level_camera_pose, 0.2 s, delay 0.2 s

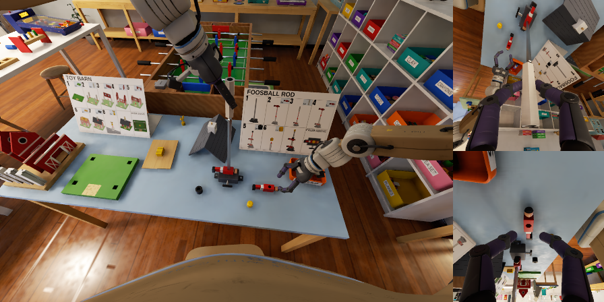R 217 596 302, -44 90 5, -13 -1 -99, 38, tips 0 -28 146, 0 27 146. L 6 255 362, 43 88 19, -41 0 91, 15, tips 0 17 146, 0 -15 146. Base. Head -3 52. Camera 679, 0 79 61, 100 0 0
R554649325456590505487499401038t500500500i500500500 L502564340543588519459500591015t500500500i500500500 B500500500 E500500

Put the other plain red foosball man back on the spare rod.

R551657326456590505488500401038 L502568341542588520459499591000t500478490i500531483
